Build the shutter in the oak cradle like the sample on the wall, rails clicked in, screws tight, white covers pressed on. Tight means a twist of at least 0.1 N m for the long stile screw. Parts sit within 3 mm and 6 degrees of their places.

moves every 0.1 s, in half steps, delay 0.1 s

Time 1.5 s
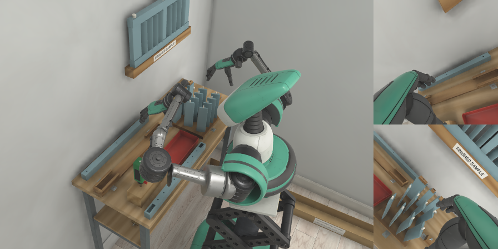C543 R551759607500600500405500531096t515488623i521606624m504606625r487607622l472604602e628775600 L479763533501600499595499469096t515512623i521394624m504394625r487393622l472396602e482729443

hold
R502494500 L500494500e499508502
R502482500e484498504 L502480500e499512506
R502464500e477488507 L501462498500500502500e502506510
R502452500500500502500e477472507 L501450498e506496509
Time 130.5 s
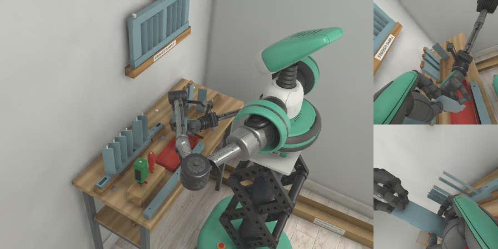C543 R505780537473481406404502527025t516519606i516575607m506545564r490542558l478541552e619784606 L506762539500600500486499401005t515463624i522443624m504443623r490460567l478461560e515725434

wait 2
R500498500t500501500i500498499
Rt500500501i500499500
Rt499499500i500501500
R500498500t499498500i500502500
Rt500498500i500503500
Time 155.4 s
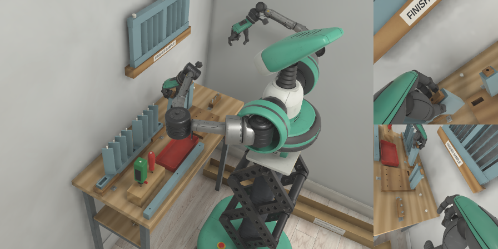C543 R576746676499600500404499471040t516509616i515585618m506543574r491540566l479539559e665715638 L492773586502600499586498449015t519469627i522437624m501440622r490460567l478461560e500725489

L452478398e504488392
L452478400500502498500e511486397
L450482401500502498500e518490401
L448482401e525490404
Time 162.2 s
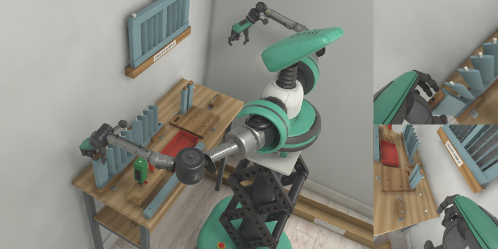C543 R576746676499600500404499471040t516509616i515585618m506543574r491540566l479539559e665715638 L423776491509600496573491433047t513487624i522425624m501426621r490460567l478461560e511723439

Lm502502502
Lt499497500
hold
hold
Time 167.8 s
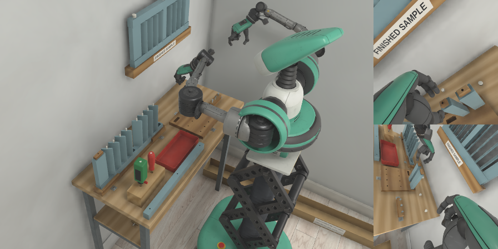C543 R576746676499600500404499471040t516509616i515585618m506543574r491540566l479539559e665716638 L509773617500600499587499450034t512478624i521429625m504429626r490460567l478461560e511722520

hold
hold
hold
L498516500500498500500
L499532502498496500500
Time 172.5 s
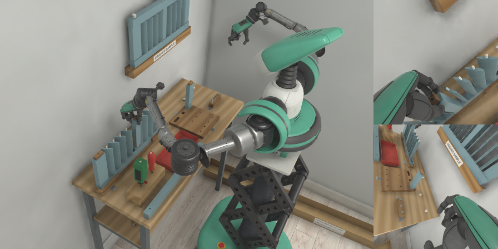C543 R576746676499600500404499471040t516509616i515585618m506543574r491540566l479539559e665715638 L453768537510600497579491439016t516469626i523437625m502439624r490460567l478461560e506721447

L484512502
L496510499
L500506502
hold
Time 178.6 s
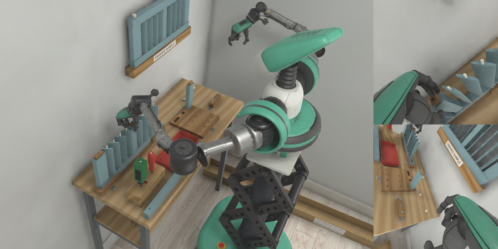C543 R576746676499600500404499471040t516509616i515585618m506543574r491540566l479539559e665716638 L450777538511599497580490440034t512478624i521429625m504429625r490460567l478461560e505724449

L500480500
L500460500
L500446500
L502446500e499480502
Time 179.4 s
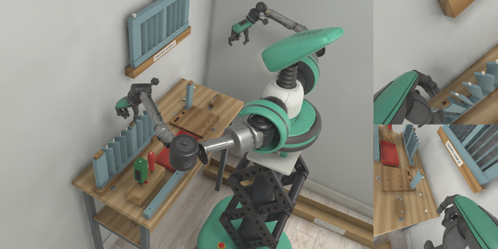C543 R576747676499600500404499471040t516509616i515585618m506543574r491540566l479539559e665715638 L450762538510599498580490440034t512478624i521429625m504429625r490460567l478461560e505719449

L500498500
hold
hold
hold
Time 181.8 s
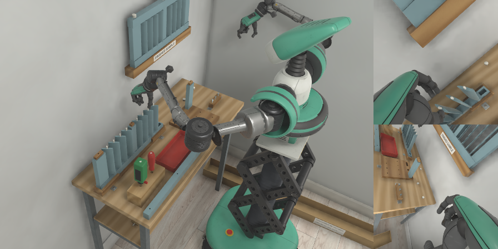C543 R590746697499600500404499472040t516509616i515585618m506543574r491540566l479539559e679716659 L464762560510599497579490440034t512478624i521429625m504429625r490460567l478461560e518719471

L551506568
L560508580501496504500
L565510585501494504500
L565510585501492506500e483498559
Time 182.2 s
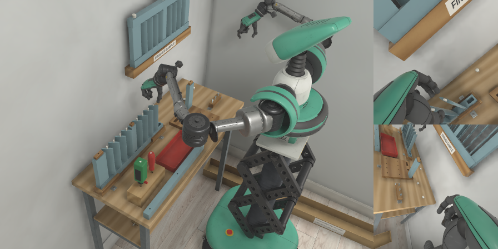C543 R591746698499600500404499472040t516509616i515585618m506543574r491540566l479539559e679716659 L475763574508600498581492442034t512478624i521429625m504429625r490460567l478461560e516720477

L566508587501492506500e484494565
L566508587501494504500
L566508587501496504500
L564510588501496504500
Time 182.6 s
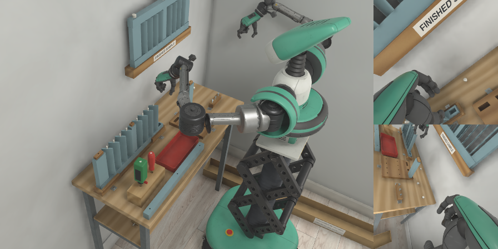C543 R591746697499600500404499472040t516509616i515585618m506543574r491540566l479539559e679716659 L488765592505600499584495446034t512478624i521429625m504429625r490460567l478461560e512719491

L563510586501496504500e500500588
L565512585e506498589
L565512585500498502500e513500589
L563514586500498502500e519504590
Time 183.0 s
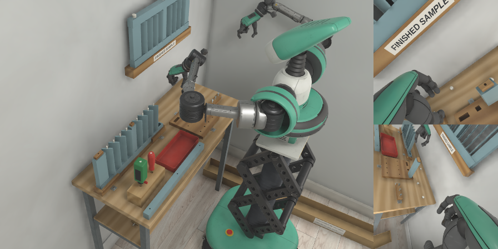C543 R591746698499600500404499472040t516509616i515585618m506543574r491540566l479539559e679716659 L502768610502600499585498448034t512478624i521429625m504429625r490460567l478461560e512720509

L562516582500496502500e523508589
L557518575e527508582
L541518554500498502500
L521510530
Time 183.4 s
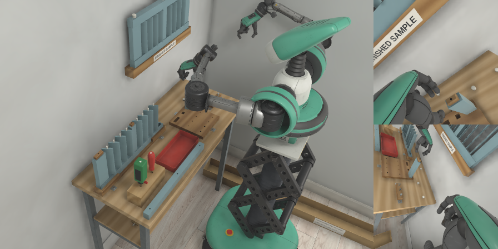C543 R591746698499600500404499472040t516509616i515585618m506543574r491540566l479539559e679716659 L514771627501600499586499449034t512478624i521429625m504429625r490460567l478461560e517721528

L509512510
L502508501
hold
hold
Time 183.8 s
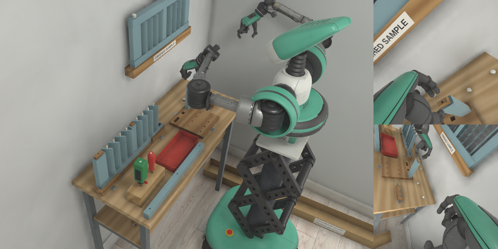C543 R591746697499600500404499472040t516509616i515585618m506543574r491540566l479539559e679715659 L516773629500600499586499450034t512478624i521429625m504429625r490460567l478461560e520722533

L500500500
hold
L500502500
L500516502
L501530504500502500500
L500536502
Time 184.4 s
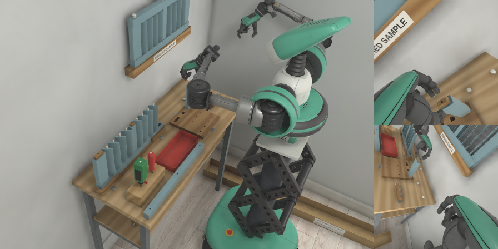C543 R591746698499600500404499472040t516509616i515585618m506543574r491540566l479539559e679715659 L516775629500600499586499450034t512478624i521429625m504429625r490460567l478461560e520723533

L500536500
L500532500
L500528500
L500516500
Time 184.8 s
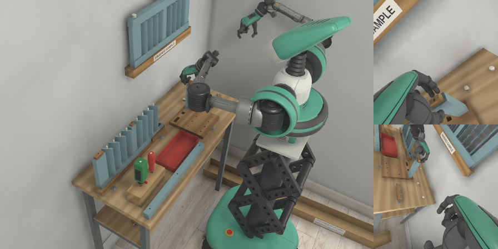C543 R591746698499600500404499472040t516509616i515585618m506543574r491540566l479539559e679715659 L516782630500600499586499449034t512478624i521429625m504429625r490460567l478461560e520727533

hold
hold
Lt501493500i500508500m500508500
Lt503475497i500514498m500515496
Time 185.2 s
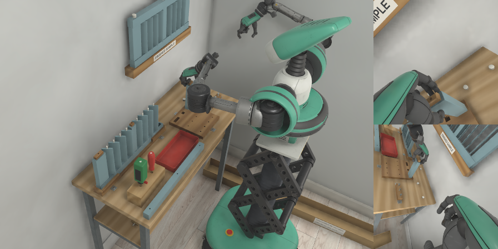C543 R591746698499600500404499472040t516509616i515585618m506543574r491540566l479539559e679715659 L516784630500600499586499449033t512477624i521429625m504429625r490460567l478461560e520728533

Lt503475497i500517496m500516494
Lt504474495i499518494m501517492
Lt505467490i499518493m501517491
Lt507461484i498518492m501517490
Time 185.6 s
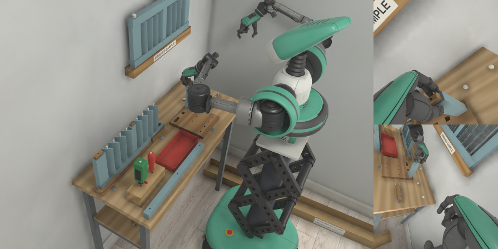C543 R591746697499600500404499472040t516509616i515585618m506543574r491540566l479539559e679715659 L516784630501600499586499449016t513469626i522438625m504438624r490460567l478461560e520728533

L500502500t506460483i498518492m501517490
Li498519492
Lm500518490
Lt505461484
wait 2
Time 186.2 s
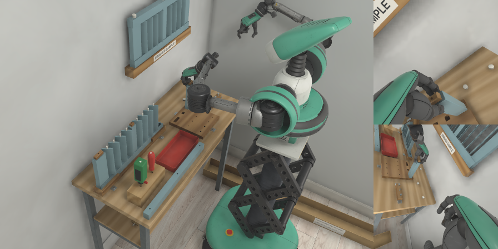C543 R591746697499600500404499472040t516509616i515585618m506543574r491540566l479539559e679715659 L516784630501600499586499449016t514468626i523437625m506437624r490460567l478461560e520728533

L500480500
L498462499e495476497
L489456490
L480464476500502500500
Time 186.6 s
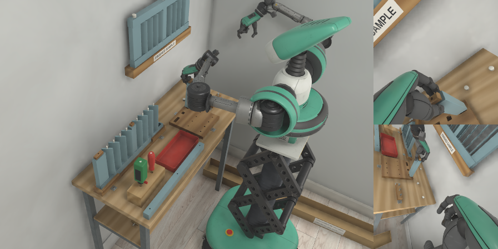C543 R591746698499600500404499472040t516509616i515585618m506543574r491540566l479539559e679716659 L516779629501600499586499449016t514468627i523438625m506438623r490460567l478461560e520726533

L462470453500504498500
L445472433
L434476419501504496500
L431478416501506494500e478488407
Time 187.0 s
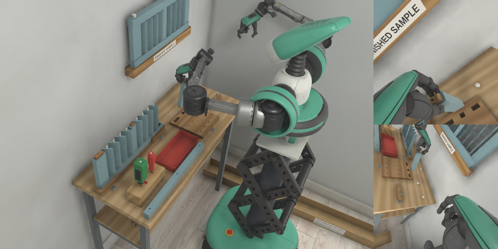C543 R591746698499600500404499472040t516509616i515585618m506543574r491540566l479539559e679716659 L507773619502600499585498447015t514468627i523438625m506438623r490460567l478461560e516723523

L428484414498508492500e485488409
L429486416498508492500e492492412
L431490416499508494500e497498417
L431490416499506496500e501498426
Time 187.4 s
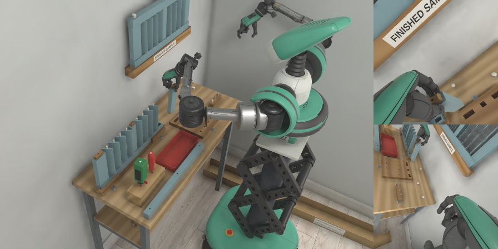C543 R591746698499600500404499472040t516509616i515585618m506543574r491540566l479539559e679716659 L492770601507600498582493443015t514468627i523438625m506438623r490460567l478461560e512721504

L431494418e505498433
L438498426500502498500
L457502448500502498500
L476506469
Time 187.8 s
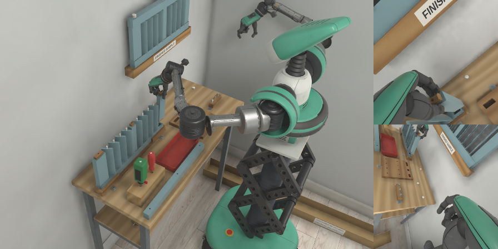C543 R591746697499600500404499472040t516509616i515585618m506543574r491540566l479539559e679716659 L479770585509600498580492441015t514468627i523438625m506438623r490460567l478461560e513721489

L491508488
L497508497
L500506500
L500504500
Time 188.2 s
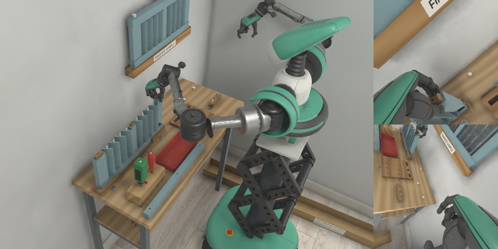C543 R591746698499600500404499472040t516509616i515585618m506543574r491540566l479539559e679716659 L477771583509600498580491440015t514468627i523438625m506438623r490460567l478461560e513722486

hold
hold
hold
L508500498500490500500
L512504497500482500500
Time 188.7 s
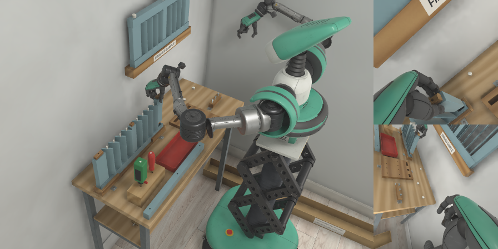C543 R591746698499600500404499472040t516509616i515585618m506543574r491540566l479539559e679716659 L477772583509600498580491441015t514468627i523438625m506438623r490460567l478461560e513722486

L510506498500486500500
L504506499
L500504498
L498506499
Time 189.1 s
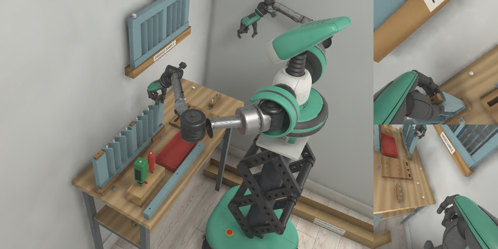C543 R591746698499600500404499472040t516509616i515585618m506543574r491540566l479539559e679716659 L479773582509600498585491448015t514468627i523438625m506438623r490460567l478461560e513722486

L498512500498500499500
L497516503
L495516503497500497500
L493512504497500495500
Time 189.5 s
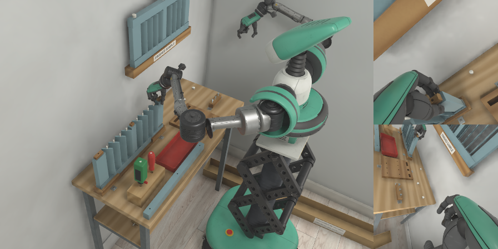C543 R591746697499600500404499472040t516509616i515585618m506543574r491540566l479539559e679716659 L478775582510599497585490448015t514468627i523438625m506438623r490460567l478461560e513723487

L495508503
hold
hold
hold
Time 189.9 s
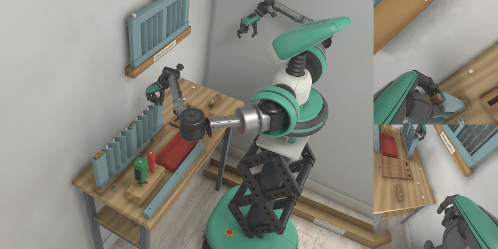C543 R591746698499600500404499472040t516509616i515585618m506543574r491540566l479539559e679716659 L477777583512599496584487448015t515469627i523438625m506438623r490460567l478461560e513724489

L499508496
L499514496500498500500
L499520496
L500526498500500500500
L500530498500500500500
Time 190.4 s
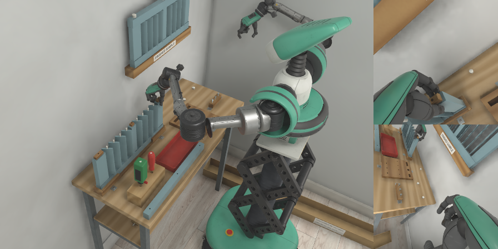C543 R591746697499600500404499472040t516509616i515585618m506543574r491540566l479539559e679715659 L477777583512599497585488448015t514469627i523438624m506438623r490460567l478461560e513724489

L499530496
L499530494
L499528494
L499520494
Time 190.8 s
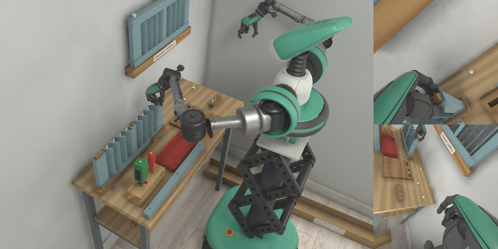C543 R591746697499600500404499472040t516509616i515585618m506543574r491540566l479539559e679715659 L477778583511599498585489448015t514469627i523439624m506439622r490460567l478461560e513725488

L499512494e500494498
L499504494
L499496494
L499492494
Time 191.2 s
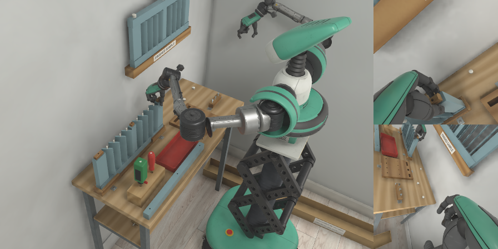C543 R591747698499600500404499472040t516509616i515585618m506543574r491540566l479539559e679716659 L477777583512599497585488448015t515469627i523439624m506439622r490460567l478461560e513723488

L499492496
hold
L498494499
hold
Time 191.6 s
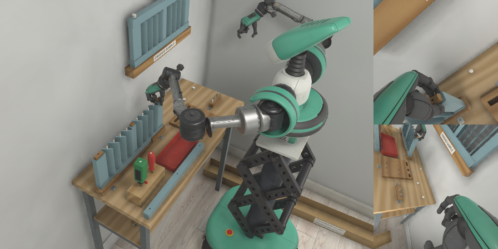C543 R591746698499600500404499472040t516509616i515585618m506543574r491540566l479539559e679716659 L477777583512599496585488448015t515469627i523439624m506439622r490460567l478461560e513723488

hold
L500496498
hold
hold
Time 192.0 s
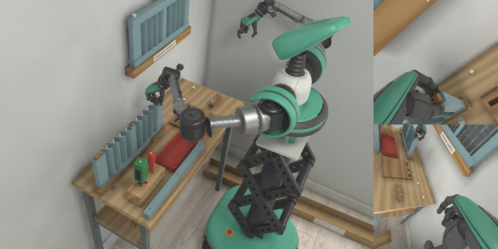C543 R591746698499600500404499472040t516509616i515585618m506543574r491540566l479539559e679716659 L477777583512599496585488448015t515469627i523439624m506439623r490460567l478461560e513723488

hold
hold
hold
hold
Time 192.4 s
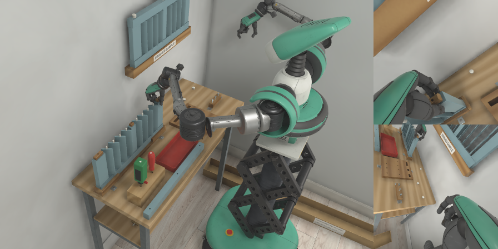C543 R591746698499600500404499472040t516509616i515585618m506543574r491540566l479539559e679716659 L477777583512599497585488448015t515469627i523439624m506439623r490460567l478461560e513723488

hold
hold
hold
hold
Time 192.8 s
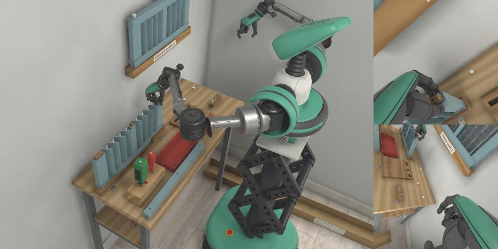C543 R591746698499600500404499472040t516509616i515585618m506543574r491540566l479539559e679716659 L477777583512599497585488448015t515469627i523439624m506439623r490460567l478461560e513723488

hold
hold
hold
hold
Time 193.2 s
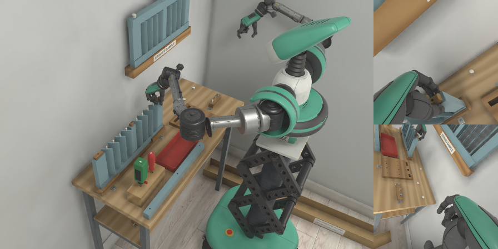C543 R591746698499600500404499472040t516509616i515585618m506543574r491540566l479539559e679716659 L477777583512599497585488448015t515469627i523439624m506439623r490460567l478461560e513723488

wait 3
Lt503468488i499511496m500510495
Lt497506499i500491499m501490499
Lt496518498i499491499m501491498
Lt497518497i498491498m501491497
Lt498518497i499492500m500492500
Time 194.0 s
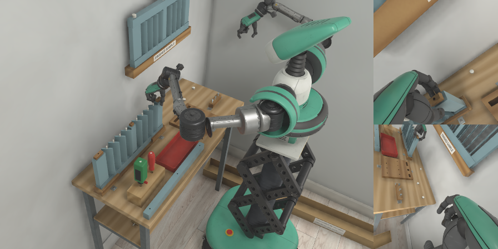C543 R591746698499600500404499472040t516509616i515585618m506543574r491540566l479539559e679716659 L477776583512599497585488449033t512479626i522431623m507431621r490460567l478461560e513723488

Lt499502499i500497501m498497503
Lt499494500i500501502m498502503
Lt500490501i499503502m498503503
Lt500493500m499502502
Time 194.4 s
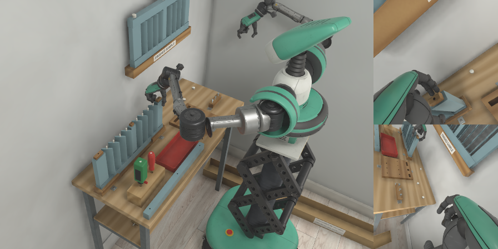C543 R591746698499600500404499472040t516509616i515585618m506543574r491540566l479539559e679716659 L477776583512599497585488448041t511483624i522427624m505427623r490460567l478461560e513723488

Lt500496500
Lt500498500i500501500
hold
Lt500499500
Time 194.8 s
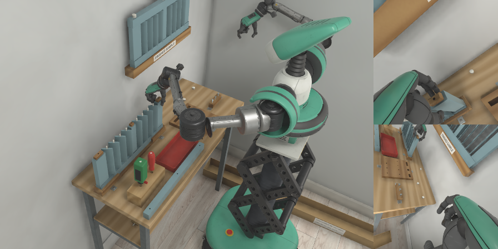C543 R591746698499600500404499472040t516509616i515585618m506543574r491540566l479539559e679716659 L477776583512599497585488448034t511478624i521429625m504428625r490460567l478461560e513723488

hold
hold
hold
hold
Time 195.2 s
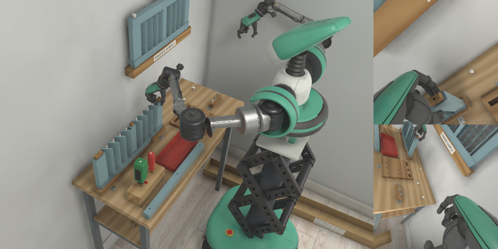C543 R591746698499600500404499472040t516509616i515585618m506543574r491540566l479539559e679716659 L477776583512599497585488448034t511477624i521429625m504428625r490460567l478461560e513723488

hold
hold
hold
hold
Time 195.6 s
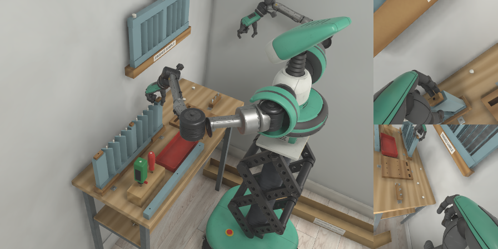C543 R591746698499600500404499472040t516509616i515585618m506543574r491540566l479539559e679716659 L477776583512599497585488448034t511477624i521429625m504428625r490460567l478461560e513723488

hold
hold
hold
hold
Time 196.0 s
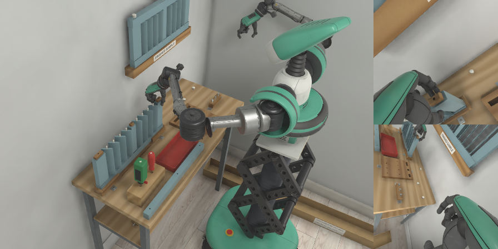C543 R591746698499600500404499472040t516509616i515585618m506543574r491540566l479539559e679716659 L477776583512599497585488448034t511477624i521429625m504428625r490460567l478461560e513723488

hold
hold
hold
L500480500t504502500i502499500m501499500
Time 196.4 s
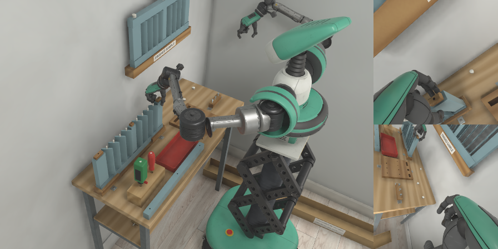C543 R591746698499600500404499472040t516509616i515585618m506543574r491540566l479539559e679716659 L477776583512599497585488448034t511477624i521429625m504428625r490460567l478461560e513723488

L502458500t504504500i503496500m502496500
L501446498t503504500i502496500
L503450495
L505464476499500502500
